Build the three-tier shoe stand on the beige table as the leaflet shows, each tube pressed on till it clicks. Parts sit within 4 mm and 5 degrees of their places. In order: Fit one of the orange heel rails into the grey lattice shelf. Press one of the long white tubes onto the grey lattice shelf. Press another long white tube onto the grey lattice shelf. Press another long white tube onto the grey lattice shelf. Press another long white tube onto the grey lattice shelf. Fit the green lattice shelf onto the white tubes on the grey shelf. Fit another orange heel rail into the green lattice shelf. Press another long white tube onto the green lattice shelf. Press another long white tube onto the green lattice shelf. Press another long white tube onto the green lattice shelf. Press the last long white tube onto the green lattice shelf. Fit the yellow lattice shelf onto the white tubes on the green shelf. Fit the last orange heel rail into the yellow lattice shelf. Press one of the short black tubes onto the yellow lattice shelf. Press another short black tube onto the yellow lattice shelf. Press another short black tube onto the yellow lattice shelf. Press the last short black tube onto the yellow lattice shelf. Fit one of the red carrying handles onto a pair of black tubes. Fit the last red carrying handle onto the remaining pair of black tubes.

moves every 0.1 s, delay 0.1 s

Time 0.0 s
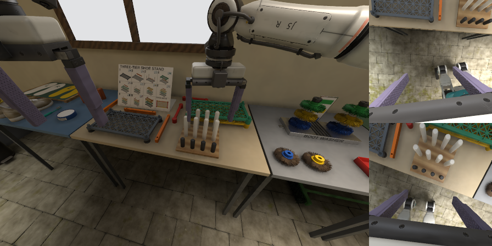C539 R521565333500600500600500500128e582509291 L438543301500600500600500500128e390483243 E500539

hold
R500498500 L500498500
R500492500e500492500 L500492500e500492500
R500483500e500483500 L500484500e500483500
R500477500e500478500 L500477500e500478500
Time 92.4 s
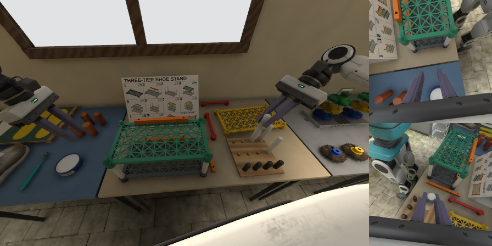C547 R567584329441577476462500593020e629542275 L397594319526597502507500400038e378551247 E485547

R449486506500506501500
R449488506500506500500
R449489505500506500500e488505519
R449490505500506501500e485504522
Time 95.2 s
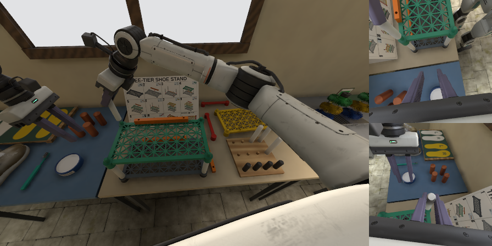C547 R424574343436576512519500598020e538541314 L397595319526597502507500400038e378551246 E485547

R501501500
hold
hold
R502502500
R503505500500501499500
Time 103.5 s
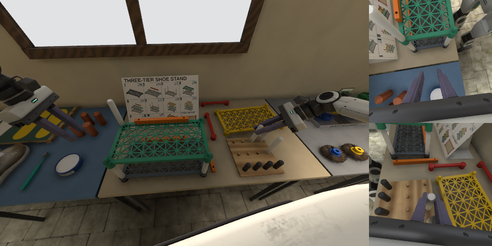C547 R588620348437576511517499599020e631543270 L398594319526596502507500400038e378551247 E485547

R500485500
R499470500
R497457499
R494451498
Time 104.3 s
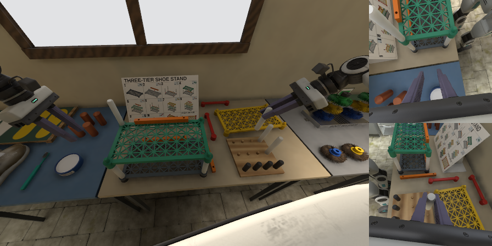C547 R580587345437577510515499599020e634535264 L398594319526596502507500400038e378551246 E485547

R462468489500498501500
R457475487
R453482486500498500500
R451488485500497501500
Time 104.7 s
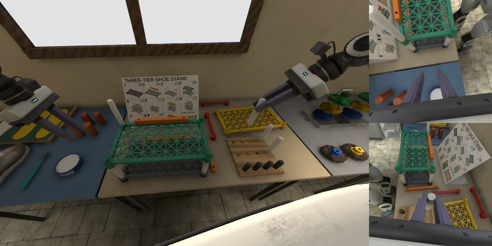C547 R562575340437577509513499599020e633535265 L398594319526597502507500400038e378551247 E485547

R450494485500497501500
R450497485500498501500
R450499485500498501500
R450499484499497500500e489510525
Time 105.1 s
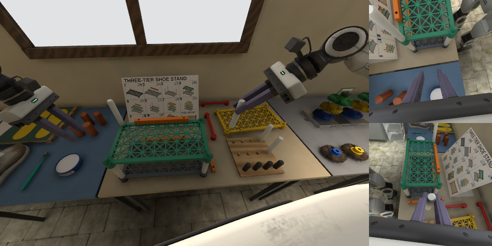C547 R540574333436577507510499600020e630539273 L398594319526597502507500400038e378551247 E485547

R450498485
R450498485500498501500
R450499484500497501500
R450499484
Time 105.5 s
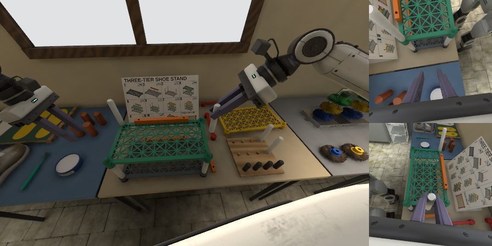C547 R520573326436577504506500600020e625543282 L398594319526597502507500400038e378551247 E485547

R450499485500498500500
R450499485500498500500
R450498484500498501500e465503531
R450498484500498501500
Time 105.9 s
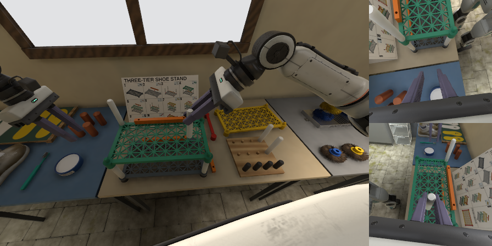C547 R498573319436577502503500600020e611547298 L398594319526597502507500400038e378551247 E485547

R450498485500497500500
R450499485
R450499485500498501500
R450498485501498501500
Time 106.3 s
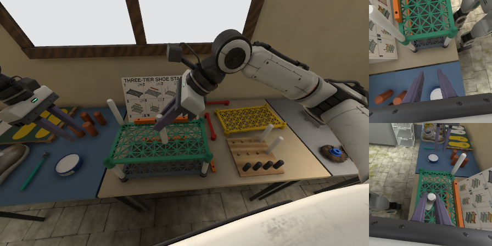C547 R475572312436577499499500600020e591547310 L398594319526597502507500400038e378551246 E485547

R451498485501498501500
R451499485500498501500
R452500485500498501500
R453500485500498501500e455493503
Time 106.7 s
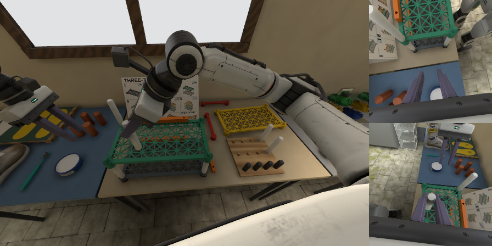C547 R453572305436577497496500600020e569547317 L398594319526597502507500400038e378551247 E485547

R454501486500498500500
R457502487500498500500
R465505490
R475507493500499501500
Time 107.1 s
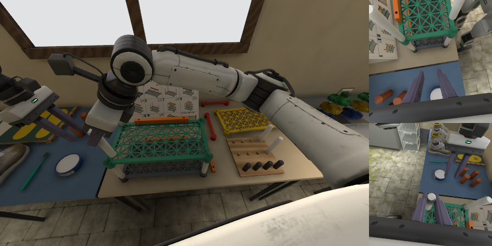C547 R432573298437577495493500600020e545544316 L398594319526597502507500400038e378551247 E485547

R487505497
hold
hold
hold
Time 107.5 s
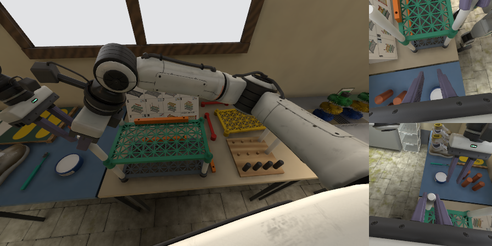C547 R429574297436577495492500600020e542545315 L398594319526597502507500400038e378551247 E485547

R500501499
R500504499
R500508500
R501512500
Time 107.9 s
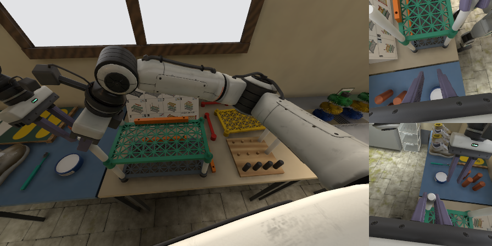C547 R429576297436577495492500600020e542546315 L398594319526596502507500400038e378551247 E485547

R501518500
R500521500
R500519500
R501523500
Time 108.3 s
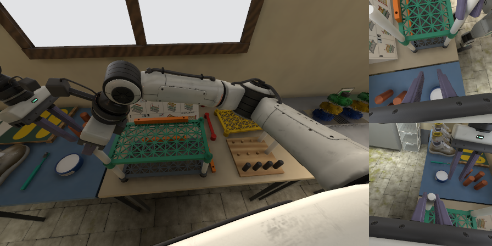C547 R428581297435576495492500600020e543549315 L397594319526597502507500400038e378552247 E485547

R501524501
R501522501
R502509501
R502497500
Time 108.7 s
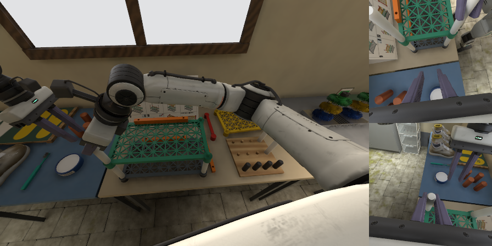C547 R428581297434575495492500600020e544550315 L397595319526597502507500400038e378552247 E485547

R501494500
hold
R500496499501500499500
R500498500
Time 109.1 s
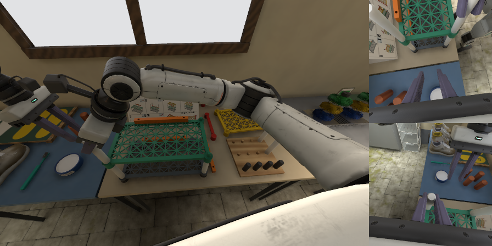C547 R429579297436577495492500600018e543548315 L397594319526596502507500400038e378551247 E485547

hold
hold
hold
hold
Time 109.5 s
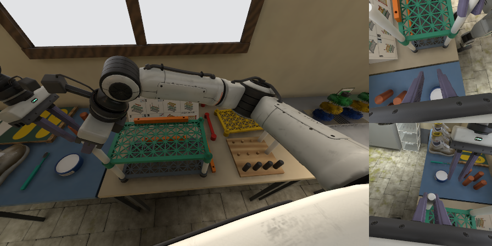C547 R429579297436577495492500600017e543548315 L398594319526596502507500400038e378551246 E485547

hold
hold
R500503500501500500523
R500506500501500500500
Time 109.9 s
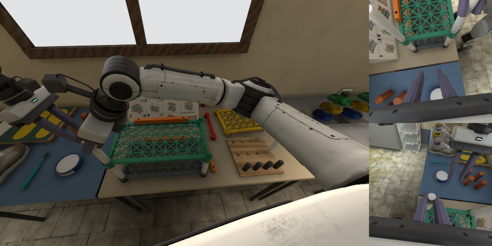C547 R429579297436577494492501600017e543549315 L398594319526596502507500400038e378551246 E485547

R500505500
hold
hold
hold
hold
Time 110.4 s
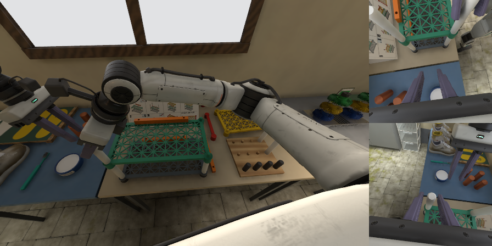C547 R429581297436577495492500600040e543549315 L398594319526596502507500400038e378551247 E485547

hold
R513496502e512496503
R526492505500499499500e524495505
R539495508500498499500e536499505
R549502508500497499500e547502503
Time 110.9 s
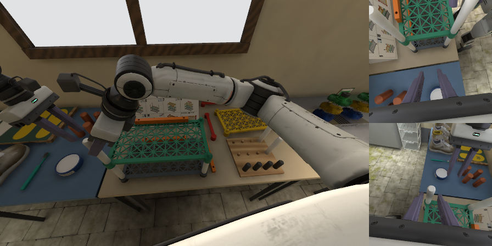C547 R439579299437577495491499600040e553548317 L398594319526596502507500400038e378551247 E485547

R553506509500497498500e550507499
R553507509500497498500e551506495
R553508509500498498500
R554509509500498498500
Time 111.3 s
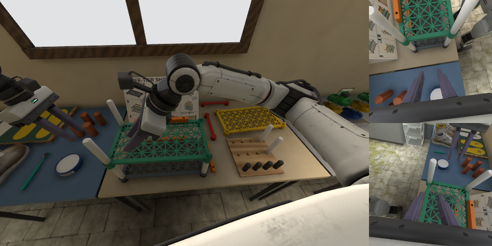C547 R460581303438578493487499599040e570550316 L398595319526596502507500400038e378551246 E485547

R553509509500497498500
R553509509500497498500
R553508509500497498500
R553509509499497498500
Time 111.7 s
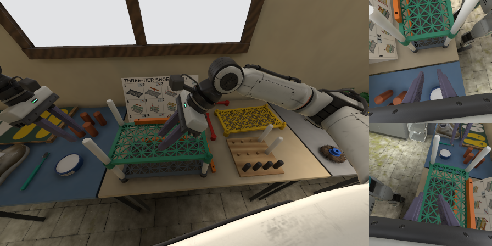C547 R486585307440580491483499599040e598552306 L398595319526596502507500400038e378552246 E485547

R553509509500498497500
R553509509500498497500
R553508509500497498500
R553508510500497498500
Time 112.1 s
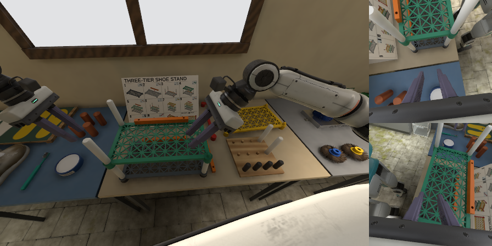C547 R510589312443581489480500598040e617549292 L398595319526596502507500400038e378551246 E485547

R553509509500497498500
R553509509500498498500
R553508509500498498500
R553508510501497498500
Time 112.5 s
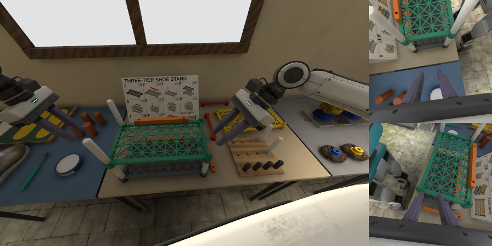C547 R531592315445582487477500597040e626545280 L398595319526596502507500400038e378551246 E485547

R552509510501497498500
R552509509500498498500
R553509509500497498500
R553509509500497498500
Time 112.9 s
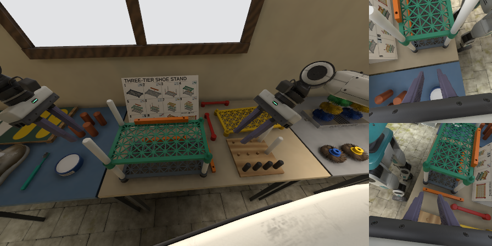C547 R557596320447584485472500596040e633538267 L398595319526596502507500400038e378551246 E485547

R552509509501498498500
R552509509501498498500
R552508509500497498500
R550509509500497498500
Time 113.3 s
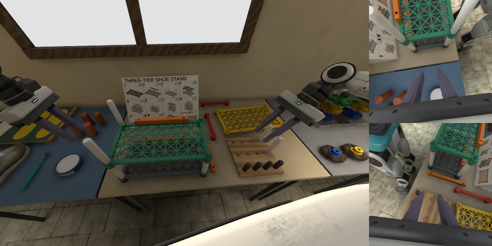C547 R580600325450585484469500595040e634535264 L398595319526596502507500400038e378552247 E485547

R548511509501498497500
R545512508501498497500
R536513506
R526513504500499499500
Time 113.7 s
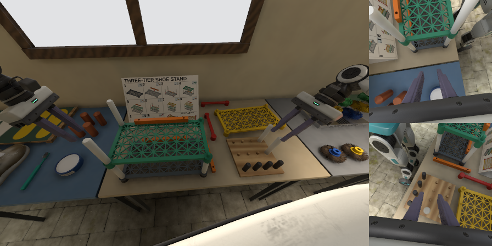C547 R598604328452586483466500594040e634536265 L398595319526596502507500400038e378551247 E485547

R514508502
R504503501
hold
hold
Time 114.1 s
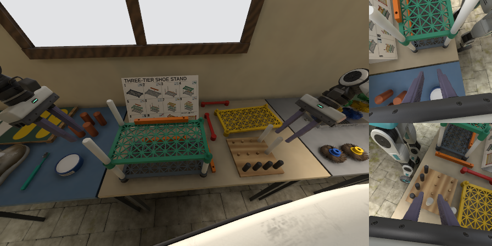C547 R603607329452586483466500594040e633538266 L398595319526596502507500400038e378551246 E485547

hold
hold
R500514501
R499528501500500499500
R499532501
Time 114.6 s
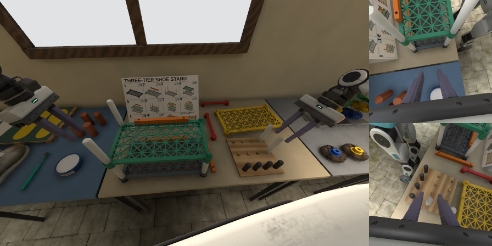C547 R603609329453586483466500594040e633538267 L398595319526596502507500400038e378551247 E485547

R500528501
R500517500
hold
hold
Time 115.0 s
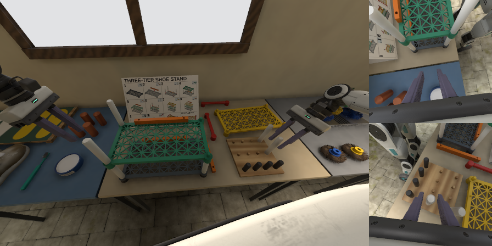C547 R603621329453587483466500594040e632541269 L398595319526596502507500400038e378551246 E485547

hold
R500500500500500500460
hold
hold
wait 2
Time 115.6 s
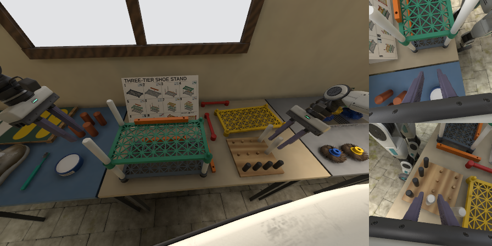C547 R603621329453587483466500594026e632541269 L398595319526596502507500400038e378551246 E485547

hold
R499492500
R498478501
R489468503
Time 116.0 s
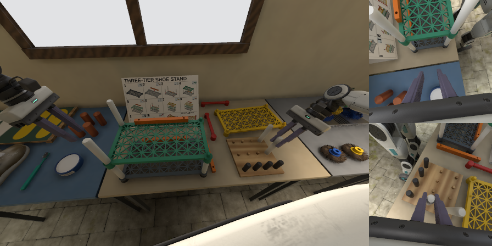C547 R603620329453587483466500594020e632541268 L397595319526596502507500400038e378551246 E485547

R475465506
R464467508
R458470509
R456474510
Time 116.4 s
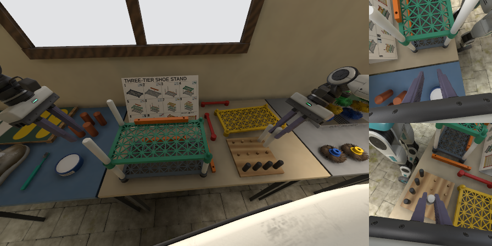C547 R591604332454587483466500594020e632540270 L398595319526597502507500400038e378551246 E485547

R454477511
R453479511
R452480511
R452480511
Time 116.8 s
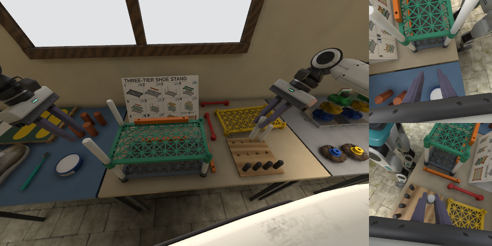C547 R570593336454587483466500594020e626545280 L398595319526597502507500400038e378551246 E485547

R452480511e480506529
R452481510
R453481511500501501500
R453482511
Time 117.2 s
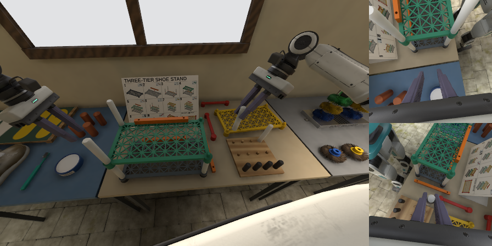C547 R551586340454587483466500594020e619547289 L398595319526597502507500400038e378551246 E485547

R454482511
R454484510
R455485510
R461489509
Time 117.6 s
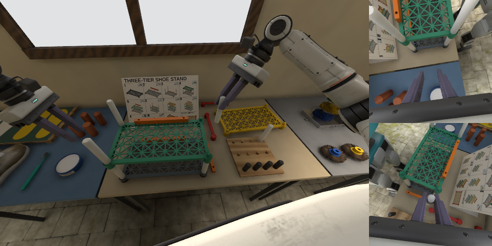C547 R531578345453587483466501594020e605548302 L398595319526597502507500400038e378551246 E485547

R469495507e479496513
R480499505501501500500e488497507
R492500502e495499503
hold
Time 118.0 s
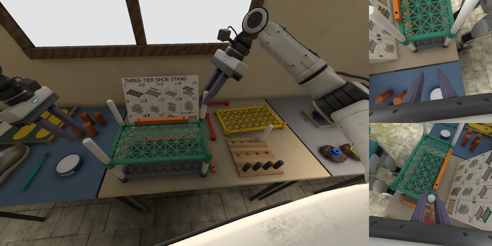C547 R516575348453587484467500594020e595546309 L398595319526597502507500400038e378551246 E485547

R500500500
hold
R499502500
R498504499
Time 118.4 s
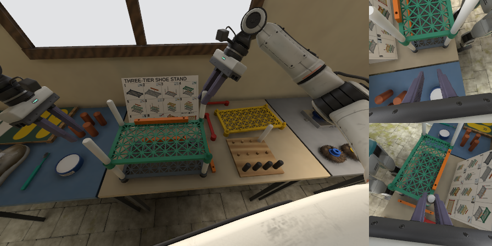C547 R516575348453587484467500594020e595547309 L398595319526596502507500400038e378552246 E485547

R498507498
R499511499
R500515500
R500519500
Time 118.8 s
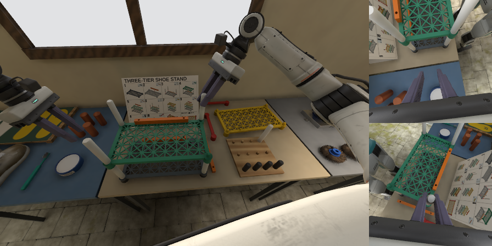C547 R515578348453587484467500594020e595548308 L398595319526596502507500400038e378552246 E485547

R500519500
R500521500
R500523500
R500524500
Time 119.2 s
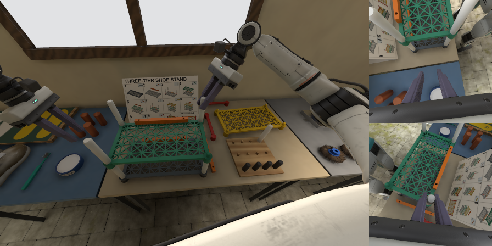C546 R516582348453587484467500594020e595550309 L398595320526596502507500400038e378552247 E485547

R500517500
R500504500
R500497500
R500496500
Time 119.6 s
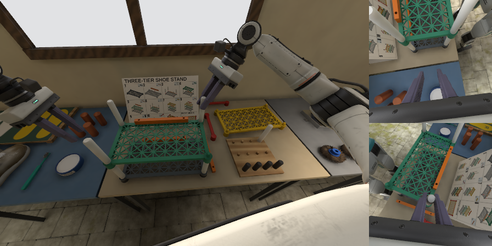C547 R516581348453587483467500594020e595550308 L398595319526596502507500400038e378552247 E485547

hold
hold
hold
hold
R500503500500500500520
